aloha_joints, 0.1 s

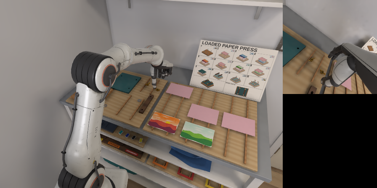R joints 21 23 92 -6 32 -10, 722 -224 85, 1 0 -100, 94 -34 1, 93, tips 21 9 177, 34 123 178, 9 124 178, -14 57 94, -30 56 85. Torso joints 444. Base. Camera -159 -250 742, 75 12 -66, 11 -99 -5
[0.364, 0.401, 1.608, -0.105, 0.553, -0.183, 0.68, 0.021, 0.009, 0.177, 0.034, 0.123, 0.178, 0.009, 0.124, 0.178, -0.014, 0.057, 0.094, -0.030, 0.056, 0.085, 0.444, 0.000, 0.000, 0.000]

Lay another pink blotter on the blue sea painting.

[0.447, 0.450, 1.554, -0.008, 0.559, -0.338, 0.68, 0.021, 0.010, 0.177, 0.034, 0.123, 0.178, 0.009, 0.123, 0.178, -0.014, 0.057, 0.094, -0.030, 0.056, 0.085, 0.444, 0.000, 0.000, 0.000]
